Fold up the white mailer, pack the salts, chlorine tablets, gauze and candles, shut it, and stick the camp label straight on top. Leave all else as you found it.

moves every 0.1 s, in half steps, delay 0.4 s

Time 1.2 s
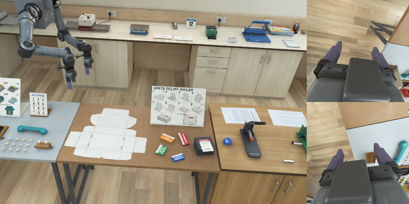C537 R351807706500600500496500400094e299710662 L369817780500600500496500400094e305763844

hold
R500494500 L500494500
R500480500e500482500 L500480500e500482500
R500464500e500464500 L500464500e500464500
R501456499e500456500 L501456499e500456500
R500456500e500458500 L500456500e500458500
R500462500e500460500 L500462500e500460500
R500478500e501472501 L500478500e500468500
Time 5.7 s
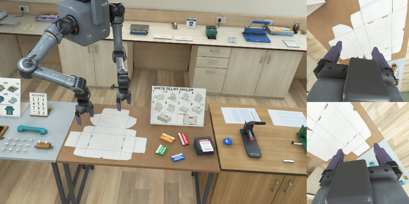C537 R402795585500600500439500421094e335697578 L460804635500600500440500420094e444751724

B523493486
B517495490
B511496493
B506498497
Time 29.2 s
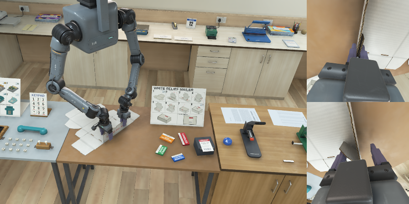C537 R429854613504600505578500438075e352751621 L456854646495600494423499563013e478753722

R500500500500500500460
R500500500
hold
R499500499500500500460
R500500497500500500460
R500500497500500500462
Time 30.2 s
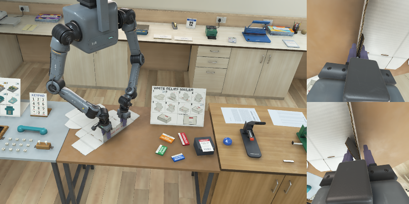C537 R429854612504600506578500438035e352751621 L456854646495600494422499563013e478753722

hold
hold
R499500501500502500540 L501506501501500499540
R497498503500502500540 L500504503501500499540
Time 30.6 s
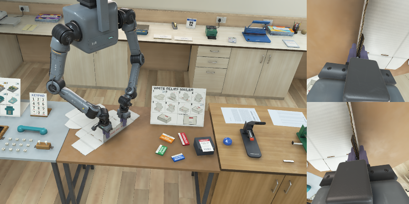C537 R429854612504600506579500438013e352751621 L456854646495600494422500563013e478753723

R496500504499502499540 L497502503501498499540
R494500503499502499540 L497500506500498500540
R489500500500500500540 L497500511500500500540
R486500497 L498500516500500500540
R483500497 L500500517
R480496494 L504496521
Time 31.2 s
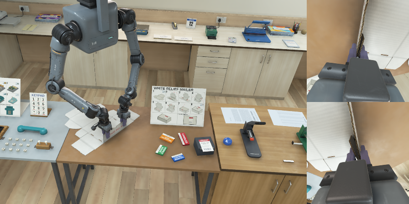C537 R428854613505600505578500438027e352751621 L455854646495600494422499563013e477753723

R468472472e467490506 L523472539
R455444452500498500500 L539446556499504499500
R450430473500496500500 L538432566500520497500e540476575
R452428507500494500500 L526430569500540497500
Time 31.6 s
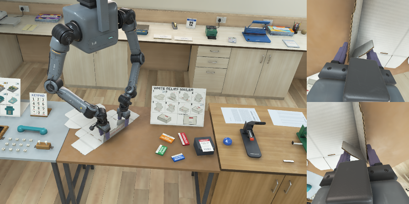C537 R425853612504600505578500438057e349751620 L455853650495600494422499563060e478753726

R458448551 L522448576499564496500
R462474585501502501500 L522472587500584494500
R470498602501504501500 L526494591502592493500
R476518600500504500500 L529512591502594496500
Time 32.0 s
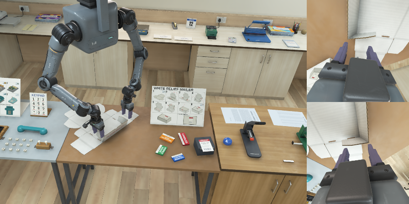C537 R415840606505600505580499439060e339747622 L462841662495600494430501571060e484749739

R482542589500504500500 L533526593502590496500
R488566575 L536534593502584496500
R494586549 L539546590504574496500
R499594525 L537558580504562496500
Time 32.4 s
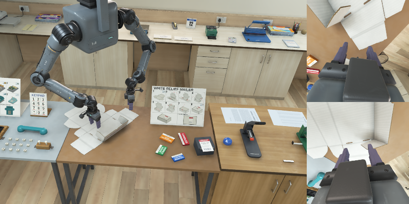C537 R408836625504600506579500439060e328741626 L467836681497600497486503599060e499739750

R501572510 L527574560503548497500
R498544504 L517580542501532499500
R497526500 L507552519500516500500
R499516499
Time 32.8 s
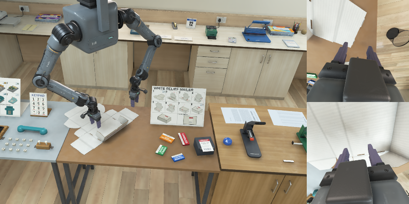C537 R405852639504600506578500438060e330743624 L475845701499600501546500589060e510729755

R503512500
R500510500
L500500500
R500512500
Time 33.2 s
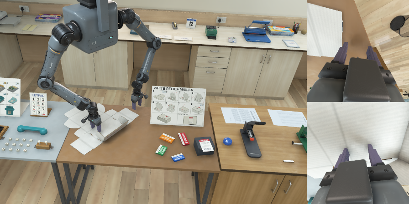C537 R405862639504600506578500438060e336746625 L479858709500600501563499578060e509731752

hold
hold
hold
hold
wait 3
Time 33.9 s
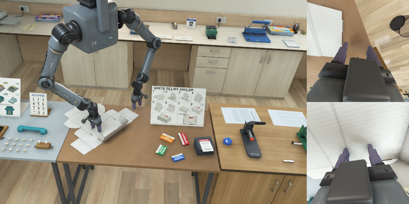C537 R405862639504600505578500438060e337747625 L479858709500600501563499578060e509731752

L493516507
L483532511
L482526504
L490514495
L493506490
L489502486
L488500484499498501500
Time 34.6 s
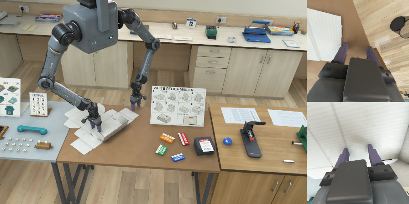C537 R405862639504600505578500438060e337747625 L476863710500600501563499578060e507733751

L492496488497498503500
L493482490496500504500
L492468486496500504500
L488464481494500505500
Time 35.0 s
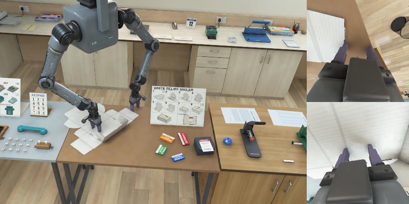C537 R405862639504600505578500438060e337746625 L474863708501600501563499578058e505735750

L484464477
L478462471494500503500
L477460467
L481460474
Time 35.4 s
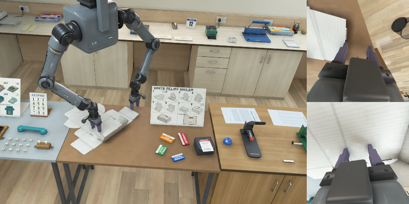C537 R405862639504600505578500438060e337747625 L474860708499600500562500578059e507733752

L485466487
L460486510501500499500
L424504528506500497500
L409518531506500497500
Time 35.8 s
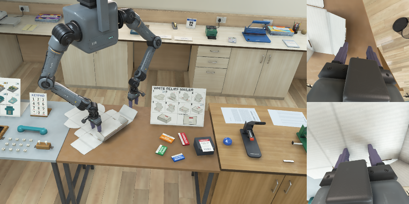C537 R405862639504600505578500438060e337746625 L471851705498600498562502578058e509730754

L416526527503500497500
L419538519
L426548509501500499500
L455550502
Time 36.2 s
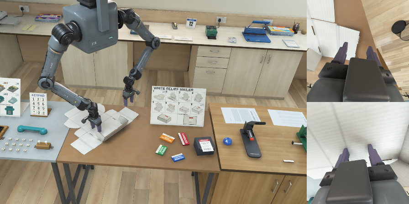C537 R405862639504600505578500438060e337747625 L459848707499600500562501578060e507731755

L484544498
L497530497
L495516494
L493506490
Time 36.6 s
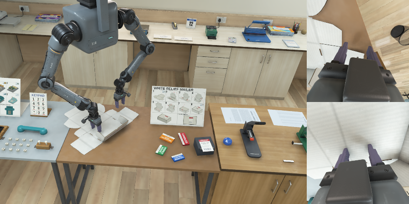C537 R405862639504600505578500438060e337747625 L442858710500600501562499578060e496740751

L491502484
L489498483499500501500
L493496490496500504500
L492488488481500515500
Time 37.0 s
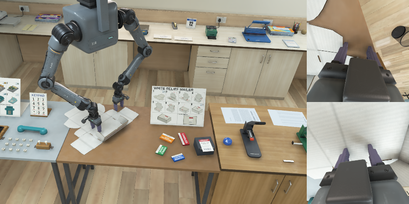C537 R405862639504600505578500438060e337747625 L441863709501600501562499578059e492744747

L489480486468500525500
L488480481462500530500
L484480477459500533500
L480480473459500533500
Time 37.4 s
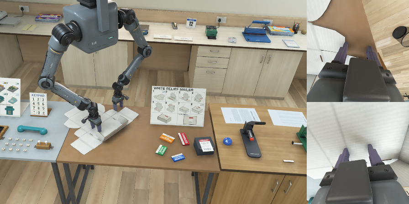C537 R405862639504600505578500438060e337747625 L440863708498600499562502578059e491744746

L477482470464500529500
L475482465473500520500
L473480462484500512500
L469476458501500499500
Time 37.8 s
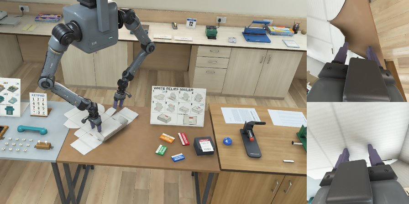C537 R405862639504600505578500438060e337747625 L438859705477593472558536573058e498739753

L465478454516500488500
L460488449527500480500
L460498449533500474500
L463500452529500475500
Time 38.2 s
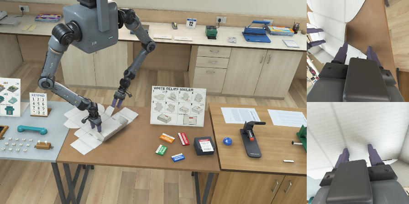C537 R405862639504600505578500438060e337746625 L434853700466584457552555565059e499737755

L467512457525500479500
L473524465526500481500
L480530473526500481500
L489534486522500482500
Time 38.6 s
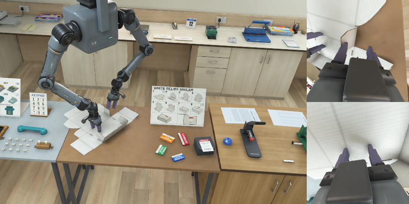C537 R405862639504600505578500438060e337747625 L425850689479594474558534574060e495742748

L497534497517500486500
L501526501513500490500
L500514503
L501506504503502497500
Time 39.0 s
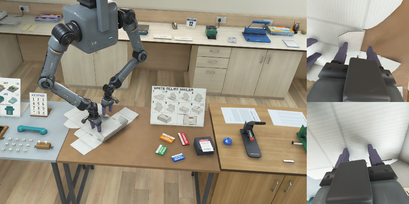C537 R405862639504600505578500438060e337747625 L419856682493599492562511578060e482750736

L503502503
hold
L506502500500500500500
L520498486
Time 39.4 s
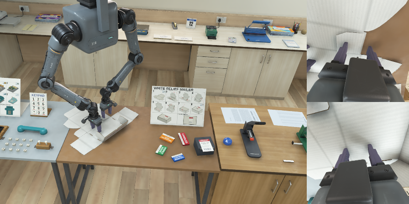C537 R405862639504600505578500438060e337747625 L419861682499600499562501578060e475753731

L538492467
L545488457
R497506497501498499500 L536488460
R477476472500484500500 L510494455
R451444442499464499500e441460449 L482500451
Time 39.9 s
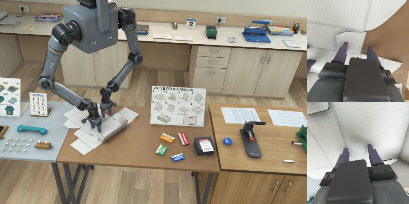C537 R405862639504600505578500438060e337747625 L419861681499600500563501578060e475753730

R432442419496438498500 L476510463
R429458413496418498500 L492518488
R436472406496410498500 L506518503
R435482399494410500500 L500514500
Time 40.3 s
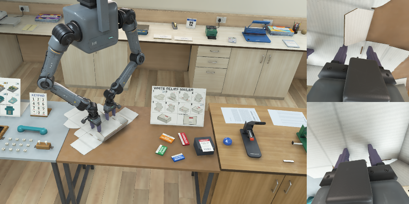C537 R405862639504600506579500439060e335745623 L428858673500600500563500578060e476753727

R439490392496418501500 L497514500
R449494388497424503500 L500514500
R455500386497426503500 L501512501
R458510388497430503500
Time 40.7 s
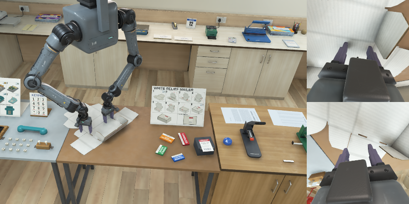C537 R389850618502600503600498495060e324733603 L425861667500600500563500578060e473754722

R467536407497444503500
R475558430497458500500
R487544466499476499500
R495514489
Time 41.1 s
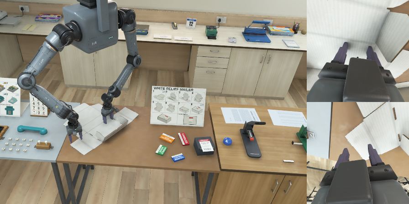C537 R377849593500600501584500554060e325722586 L424863667500600500563500578060e472754721

hold
hold
hold
hold
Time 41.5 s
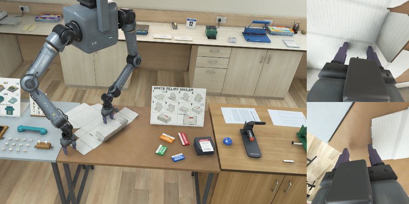C537 R371858578499600499562501578060e330724584 L424863667500600500563500578060e472754721

hold
R497500500
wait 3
R497516500
R497532500
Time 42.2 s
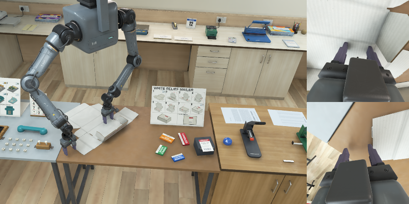C537 R371858578499600499562501578060e330724584 L424863667500600500563500578060e472754721

R501528504
R505514506
R510506510
R514502515
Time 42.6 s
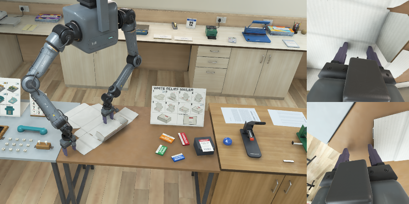C537 R370860578499600499562501578060e331725584 L424863667500600500563500578060e472754721

R514500515501500499500
R508494509503500497500
R507480507504500496500
R510470510504500496500
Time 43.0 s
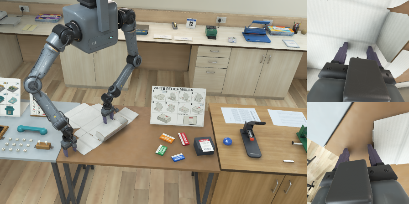C537 R371863579499600499562502578060e333728586 L424863667500600500563500578060e472754721

R514466517504500496500
R518466522504500496500
R522464529
R525462532
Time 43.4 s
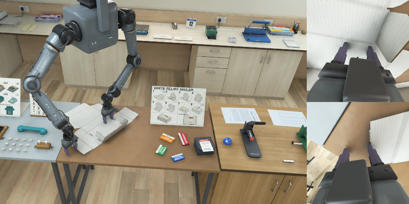C537 R372860580500600500562500578059e332727585 L424863667500600500563500578060e472754721

R519462523
R507468519
R479486536500500500500
R454506568497500503500e472496523
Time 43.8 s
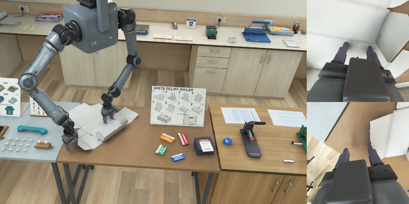C537 R375852583501600501562499578058e328722583 L424863667500600500563500578060e472754722

R450518581496500504500
R455526581497500503500
R464540575
R473550570499500501500
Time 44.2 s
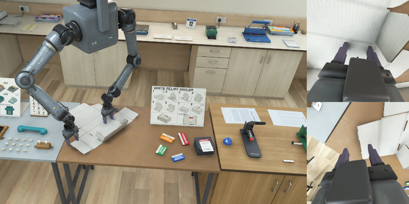C537 R374847588501600502562498578060e325718582 L424863667500600500563500578060e472754721

R487550545
R498544516
R504530504
R507516507
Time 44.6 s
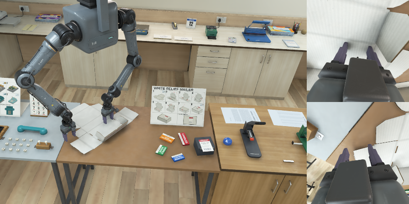C537 R364855608499600499562501578060e321721589 L424863667500600500563500578060e472754721

R507506510
R512502513
R514498515501500499500
R508494509504500496500
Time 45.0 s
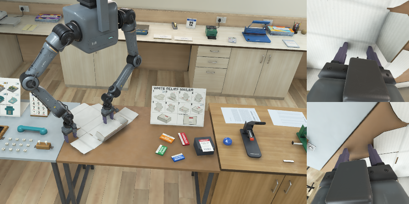C537 R363863612499600499562501578060e324728595 L424863667500600500563500578060e472754721

R508490512519500485500
R511484514532500475500
R515480519538500470500
R519480523541500467500
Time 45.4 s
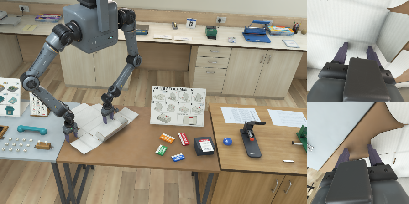C537 R365863613499600499562502578059e325729596 L424863667500600500563500578060e472754721

R523482528541500467500
R526484533538500470500
R529484536527500480500
R531482539514500489500
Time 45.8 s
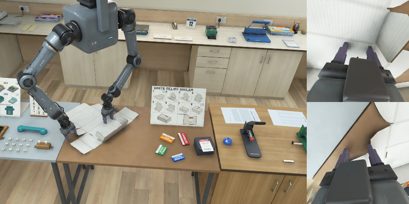C537 R366859615517596521560473576058e323725592 L424863667500600500563500578060e472754721

R535480546500500500500
R538480549486500511500
R544488555473500520500
R545498556467500526500
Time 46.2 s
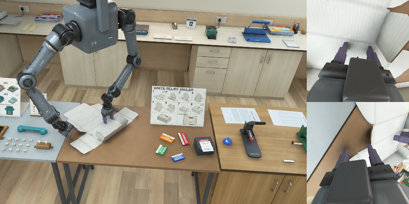C537 R369856619532585541553448567059e323724590 L424863667500600500563500578060e472754722

R538502549471500525500
R534512542475500521500
R530524538475500518500
R522530526475500518500
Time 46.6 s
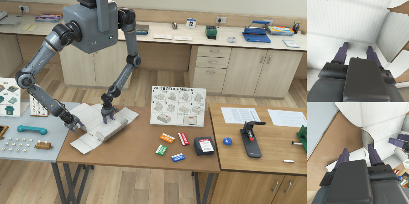C537 R377851629525592531557460572060e321722591 L424863667500600500563500578060e472754721

R511534514478500518500
R504534504481500515500
R499526501487500510500
R497514500494500505500
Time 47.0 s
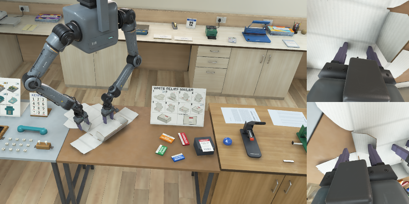C537 R384854638510599512561484578060e325732599 L424863667500600500563500578060e472754721

R499506499
hold
hold
hold
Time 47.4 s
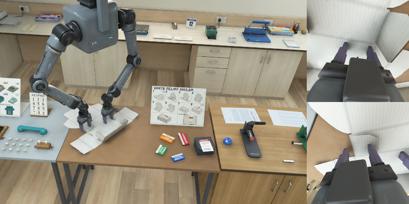C537 R385860639501600501562499579060e332739606 L424863667500600500563500578060e472754721

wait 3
R494478503486500485500 L509492492499478501464
R487450507475500471500e465476495 L515472481500458503500
R473436515473500465500e453474517 L513466473498444504500
R463432513469500461500e449476540 L515476469497428503500
R454436513467500459500 L516486471500418503500
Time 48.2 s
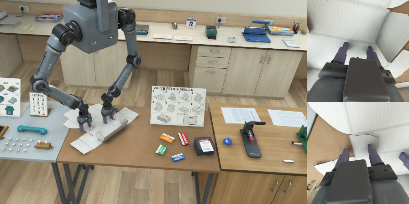C537 R385861639500600501562499579060e332740607 L424863667500600500563500578060e472754721

R452442513466502458500 L514492471500416503500
R464458512471500467500 L516496474501414501500
R483480508484500483500 L516502479501414501500
R504508493495500494500 L515506481501414501500
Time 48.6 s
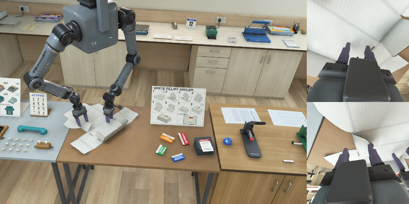C537 R380848642525595481562499579060e323735609 L428857661498600498524502597039e469754728

R522536482 L516508482501414501500
R532552475 L512514489500434500500
R533556477 L504526496500470500500
R525544482 L500528497
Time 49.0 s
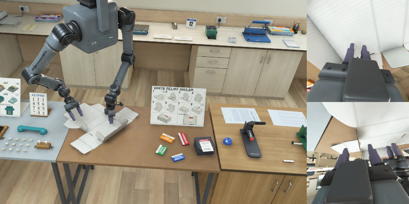C537 R373839644544582465562500578060e318733619 L431856655497600498459501591024e459755730

R510520490 L501520499
L500514500
L499512501
L500510500
